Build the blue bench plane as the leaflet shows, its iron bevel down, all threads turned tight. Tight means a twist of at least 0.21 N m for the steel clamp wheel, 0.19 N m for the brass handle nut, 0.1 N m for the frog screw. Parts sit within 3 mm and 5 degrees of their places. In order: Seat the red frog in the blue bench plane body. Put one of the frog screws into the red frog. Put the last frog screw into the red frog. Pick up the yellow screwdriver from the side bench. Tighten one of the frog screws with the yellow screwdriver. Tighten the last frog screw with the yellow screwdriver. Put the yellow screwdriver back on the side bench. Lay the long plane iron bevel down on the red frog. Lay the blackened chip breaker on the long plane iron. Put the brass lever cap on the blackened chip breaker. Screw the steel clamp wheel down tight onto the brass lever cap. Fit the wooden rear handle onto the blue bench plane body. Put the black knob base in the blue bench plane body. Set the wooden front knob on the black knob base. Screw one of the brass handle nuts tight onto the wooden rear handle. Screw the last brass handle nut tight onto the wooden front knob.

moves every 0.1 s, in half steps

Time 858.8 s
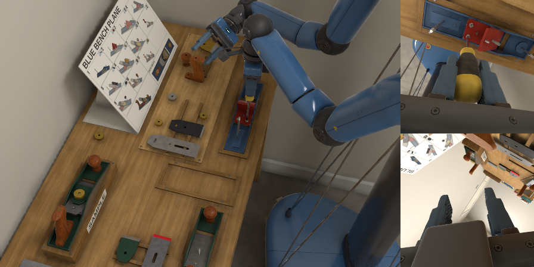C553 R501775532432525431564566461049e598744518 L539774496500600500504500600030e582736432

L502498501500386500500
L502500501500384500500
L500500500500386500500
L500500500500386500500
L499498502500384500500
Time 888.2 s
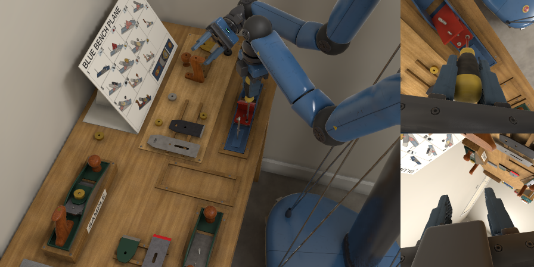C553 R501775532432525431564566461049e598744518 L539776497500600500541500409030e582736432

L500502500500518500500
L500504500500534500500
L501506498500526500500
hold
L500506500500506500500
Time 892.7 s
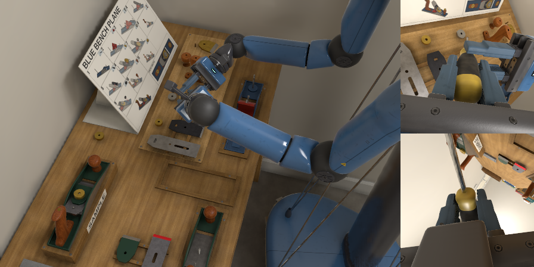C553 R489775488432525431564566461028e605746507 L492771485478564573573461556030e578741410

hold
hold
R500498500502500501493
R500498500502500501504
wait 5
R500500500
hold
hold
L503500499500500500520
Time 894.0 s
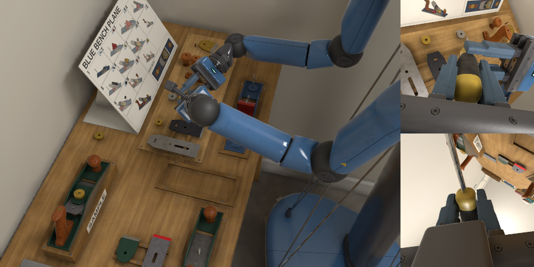C553 R489775488432525431564566461028e605746507 L492771485478564574573461556030e578741410

hold
hold
hold
hold
hold
L500496496
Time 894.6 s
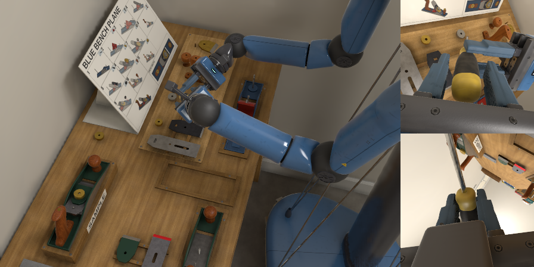C553 R489775488432525431564566461028e605746507 L492771485478564574573460556050e578741410

L506480479
R503498503503500499500 L513464460
R511494521513494499500 L514450441497498501500
R523490547528486500500 L503446429495496502500
R536496575541482494500 L466462421483490506500
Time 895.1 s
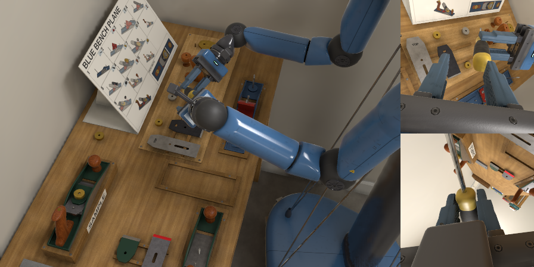C553 R493774495437536431567570476028e604746508 L493760470475566571572464560050e581743406

R544508598547484488500 L422482417472482511500
R550520611548488482500 L400492413467478513500
R555526610543492478500 L398496408463476512500
R560530608538496474500 L402494401463474512500
R566532604536500473500 L408494397463474512500
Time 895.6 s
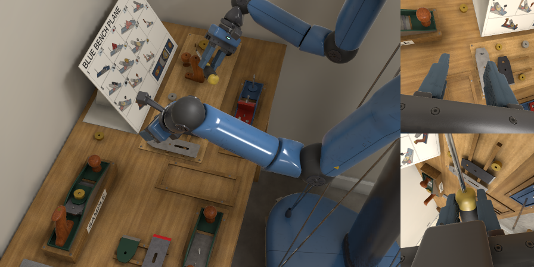C553 R508780524453571448581559508028e602745511 L467758445454580540559493581050e569738406

R572534599532502471500 L415492391463476512500
R576538595526502469500 L424490390465476513500
R580544590523500468500 L441490407471480510500
R584548583520500469500 L458492431476486506500
R587552575518500468500 L476496461486492503500
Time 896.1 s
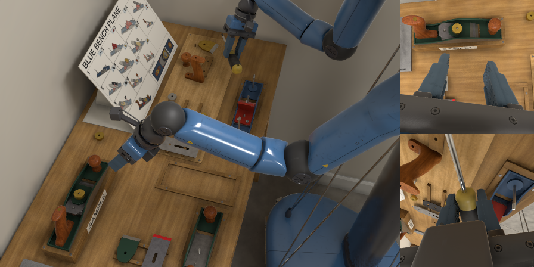C553 R529792549476591466593532517028e602745514 L451756421444582509544520588050e559733405

R592552569515500467500
R598550562510498467500 L500498500
R601546555508498467500
R583548540506498472500
R559550526503498480500
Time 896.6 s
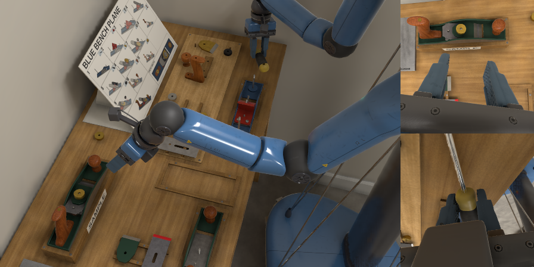C553 R553806563502596473598504520028e602745516 L450756421443582508543521588050e559733405

R533552515502498488500
R513548505
R504528500
R503508499
hold
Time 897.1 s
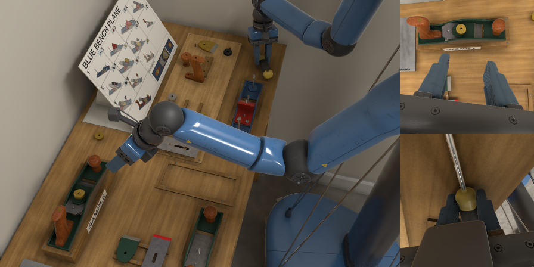C553 R557814564506596474598500521028e602745517 L450756421443582508543521588050e559733405

hold
hold
R500504500
R500508500
R500510500
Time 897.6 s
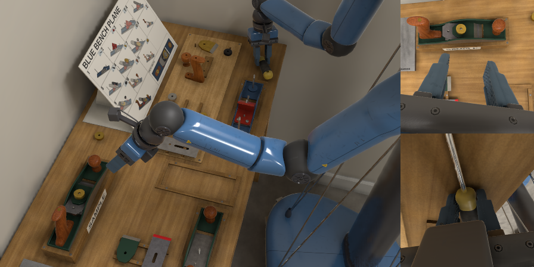C553 R557815564505596474598500521028e602745517 L450756421443582508543521588050e559733405

R501508498
R500498500
hold
hold
R500500500
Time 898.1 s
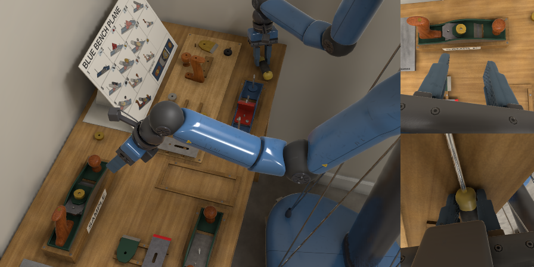C553 R557815564505596474598500521028e602745517 L450756421443582508543521588050e559733405

hold
hold
R501498498500500500510
R500500500500500500509
R500500500
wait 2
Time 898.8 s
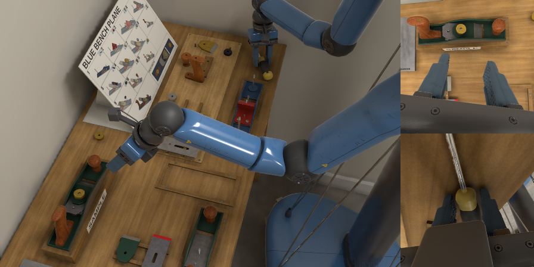C553 R557816564505596474598500521037e602745517 L450756421443582508543521588050e559733405

hold
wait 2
R500474506
R495448513500500500529
R475434516506494502500
R451430511512488507500
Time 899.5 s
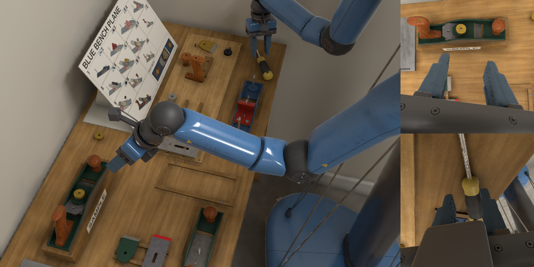C553 R553804567505597477597501524044e601744518 L450756421443582508543521588050e559733405

R423436501519482511500
R404444488524476515500
R398446477525474518500
R399446467523476519500
R401450456520476520500
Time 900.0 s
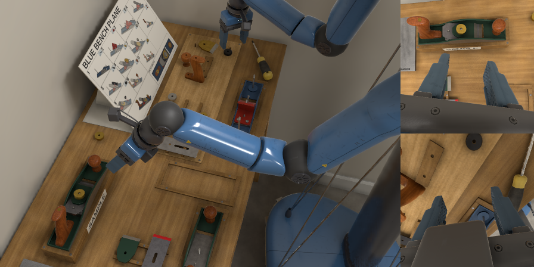C553 R526789561492600499589508545066e596744517 L450756420443582508543521588050e559733405

R401456450516474519500
R405468441513474516500
R406480433510476512500
R410492426509476510500
R415500419508476507500
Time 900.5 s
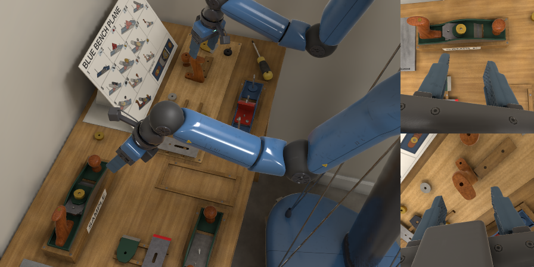C553 R501783543480598507574511566066e588742514 L450756421443582508543521588050e559733405

R422508413504476506500
R427514409505476504500
R434520407504476501500
R440524403504476500500
R449526397504476500500
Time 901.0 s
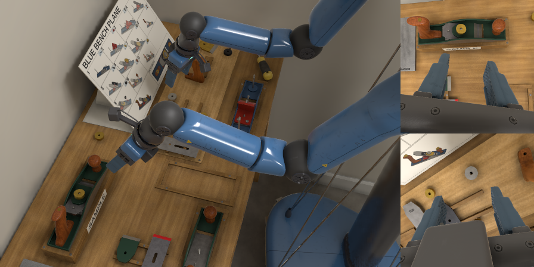C553 R482788517477597507557508582066e576739509 L450756421443582508543521588050e559733405

R456528396503478499500
R465532393503478497500
R474532392504476495500
R482532393504476495500
R489532398504478495500
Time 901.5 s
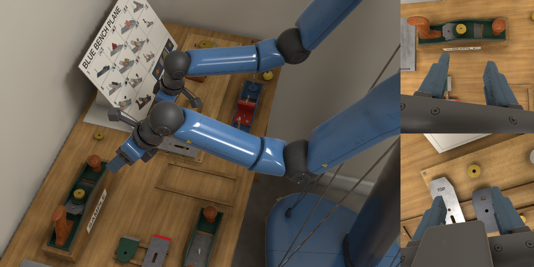C553 R474797487479598506538502592066e565733498 L450756420443582508543521588050e559733405

R496526415503482497500
R500518438503488499500
R502510467501494498500
hold
hold
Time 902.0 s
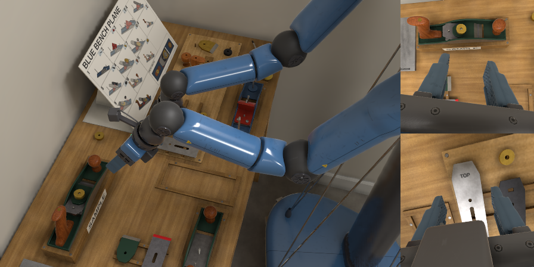C553 R473800476480598506531500595066e561730492 L450756420443582508543521588050e559733405

hold
hold
R497514501
R496532500
R493542502
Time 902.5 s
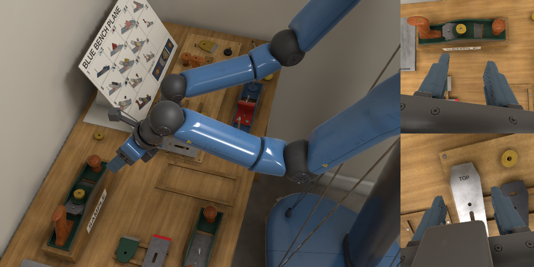C553 R473805476481598506531500595066e560729492 L450756420443582508543521588050e559733405

R491544501
R493542502
R495534502499498502500
R497520501
hold
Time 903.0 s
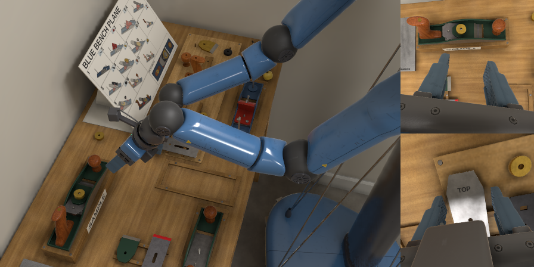C553 R471814476480598506530500595066e554724491 L450756420443582508543521588050e559733405

hold
R503498499500500500478
hold
R500500500
hold
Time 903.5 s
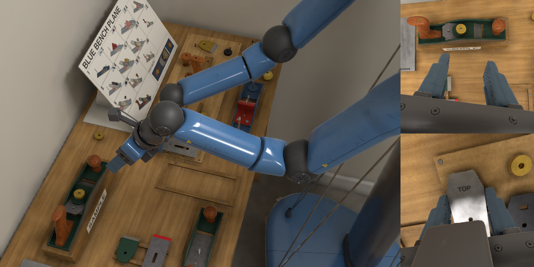C553 R471814476480598506530500595050e554725491 L450756420443582508543521588050e559733405

hold
hold
hold
R500500500500500500493
hold
R500500500500500500504
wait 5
R500472500
R504448508498498499500
R518442537491486495500
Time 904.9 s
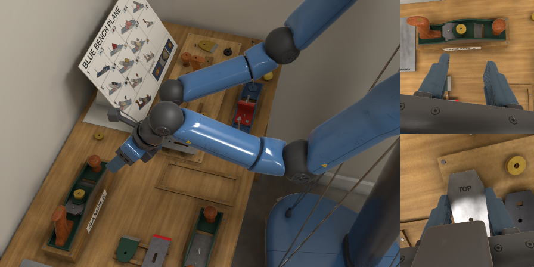C553 R471808477480598505529501596050e557727492 L450756420444582508543521588050e559733405

R541448569482472491500
R558456584474460496500
R568462585469454503500
R576458576471448510500
R581448564471444519500
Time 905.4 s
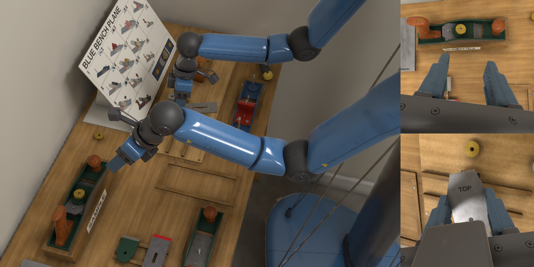C553 R487796497483595476492523597050e577739507 L450756421443582508543521588050e559733405

R585442551475444527500
R591440543477442534500
R598442535480440542500
R605448527481440546500
R609468517482438549500
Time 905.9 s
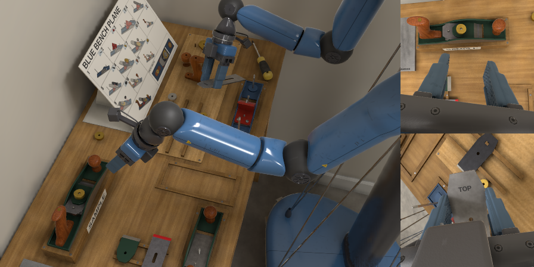C553 R513780508474580445434527570050e601745510 L450756420443582508543521588050e559733405

R609492511483438551500
R600528501478446547500
R584556493476456540500
R558560483481470529500
R530546477489484517500
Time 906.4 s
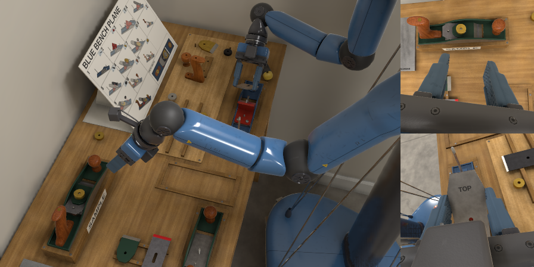C553 R537788508476556421405503530050e612746504 L450756420443582508543521588050e559733405

R512524485
R504506495499498502500
hold
hold
R500500500
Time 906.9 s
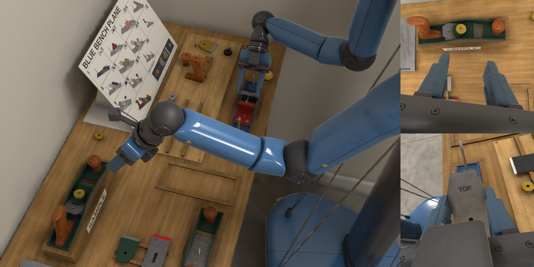C553 R538791506477554419404500527050e613746504 L450756420443582508543521588050e559733405

R499502497
R498504493
R498506493500502500500
R498506493
R499506491
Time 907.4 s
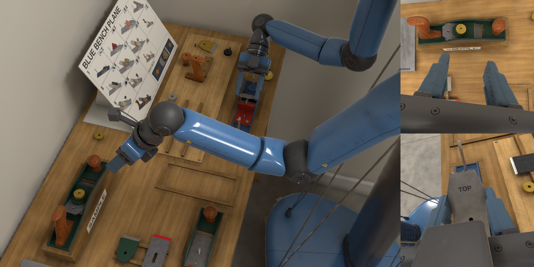C553 R538793504476554419404500528050e614746504 L450756420443582508543521588050e559733405

R499506491
R498508493
R498508493
R496506492
R498506493
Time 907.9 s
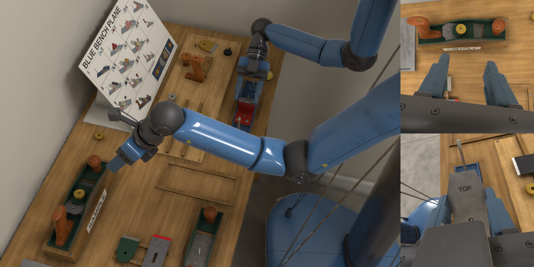C553 R537795502476554419404500528050e614746503 L450756421443582508543521588050e559733405

R498506493
R498506493
hold
hold
R501502498500500500511
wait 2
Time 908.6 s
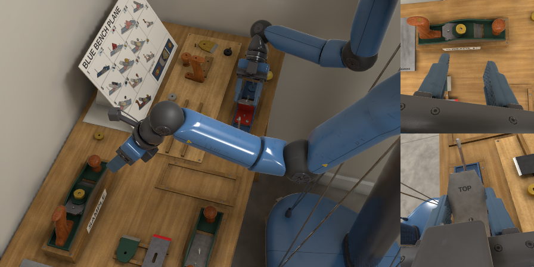C553 R537796501477554419404500528050e614746503 L450756421443582508543521588050e559733405

hold
hold
hold
hold
hold
R504484523503502499500
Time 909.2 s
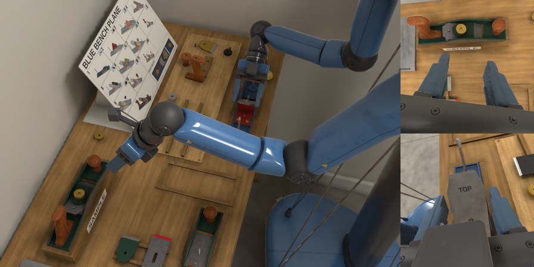C553 R537797500477554419404500528061e614746503 L450756420443582508543521588050e559733405

R499468542506508496505
R460464538516532487500
R418470520526556476500
R402482504525566467500
R402496493517568460500
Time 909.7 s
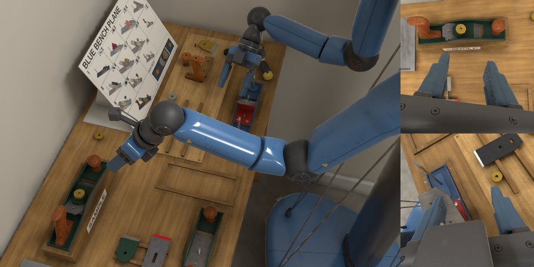C553 R523789508462571441421509560066e615746504 L450756421443582508543521588050e559733405

R408520485510564450500
R417538477509562441500
R421546471512564438500
R426542464518566441500
R433528458526568448500
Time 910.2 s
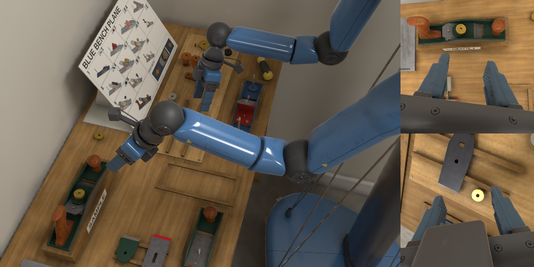C553 R500799501480594471481526595066e591744508 L450756421443582508543521588050e559733405

R440514454534566455500
R456500458532556467500
R472490466527542480500
R487492482516522491500
hold
